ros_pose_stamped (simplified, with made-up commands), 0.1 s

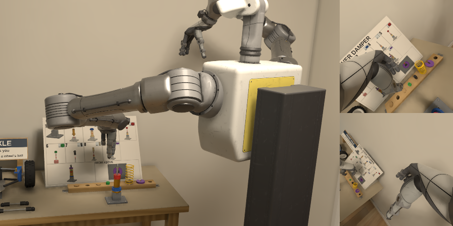R 526 -204 583, 0 0 -100, 100 0 0, 104, tips 9 -10 133, 25 112 135, 7 113 135, -11 113 131. L 663 89 161, -2 0 -100, -79 61 1, 35, tips 14 -25 134, 25 -76 136, 7 -76 135, -11 -43 71. Base. Camera -839 1092 734, 74 -64 -21, -65 -76 6
right_pose: {position: {x: 0.5256, y: -0.2040, z: 0.5830}, orientation: {x: -0.707, y: -0.707, z: 0.001, w: 0.001}}
right_gripper: {position: 0.1037}
right_thumb: {thumb_x: 0.0088, thumb_y: -0.0100, thumb_z: 0.1331}
right_index: {index_x: 0.0249, index_y: 0.1123, index_z: 0.1349}
right_middle: {middle_x: 0.0065, middle_y: 0.1127, middle_z: 0.1353}
right_ring: {ring_x: -0.0114, ring_y: 0.1131, ring_z: 0.1313}
left_pose: {position: {x: 0.6630, y: 0.0888, z: 0.1615}, orientation: {x: 0.443, y: -0.896, z: -0.002, w: 0.008}}
left_gripper: {position: 0.0352}
left_thumb: {thumb_x: 0.0144, thumb_y: -0.0250, thumb_z: 0.1338}
left_index: {index_x: 0.0253, index_y: -0.0763, index_z: 0.1360}
left_middle: {middle_x: 0.0066, middle_y: -0.0765, middle_z: 0.1354}
left_ring: {ring_x: -0.0107, ring_y: -0.0432, ring_z: 0.0711}
base: {forward: 0.0000, left: 0.0000, turn_left: 0.000}

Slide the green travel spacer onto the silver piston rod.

right_pose: {position: {x: 0.5249, y: -0.2038, z: 0.5833}, orientation: {x: -0.707, y: -0.707, z: 0.001, w: 0.001}}
right_thumb: {thumb_x: 0.0088, thumb_y: -0.0099, thumb_z: 0.1331}
left_pose: {position: {x: 0.6736, y: 0.0857, z: 0.1125}, orientation: {x: 0.574, y: -0.819, z: 0.001, w: 0.000}}
left_gripper: {position: 0.0356}
left_thumb: {thumb_x: 0.0141, thumb_y: -0.0244, thumb_z: 0.1346}
left_middle: {middle_x: 0.0065, middle_y: -0.0770, middle_z: 0.1355}
left_ring: {ring_x: -0.0107, ring_y: -0.0437, ring_z: 0.0706}
base: {forward: 0.0002, left: 0.0000, turn_left: 0.000}
